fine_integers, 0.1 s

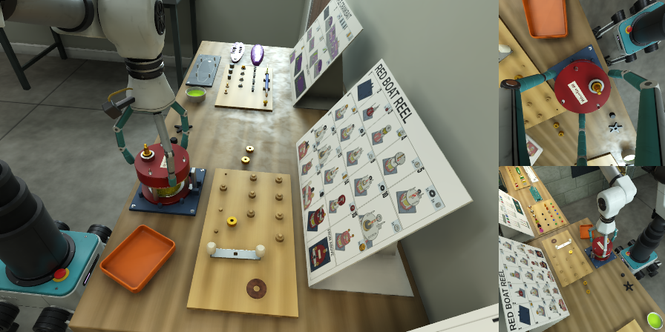R 467 -6 89, 0 0 -100, -54 84 0, 118, tips 0 -65 199, 57 34 200, -56 33 200. Base. Camera 662 -470 530, -2 73 -68, 99 8 6
46717,-613,8940,-8812,30113,16,11814,0,-6500,19939,5731,3377,19982,-5607,3268,19955,0,0,0

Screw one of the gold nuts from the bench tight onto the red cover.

46724,-600,8945,-8814,30111,19,12222,0,-6715,19934,5857,3336,19980,-5800,3394,19946,-6,8,1
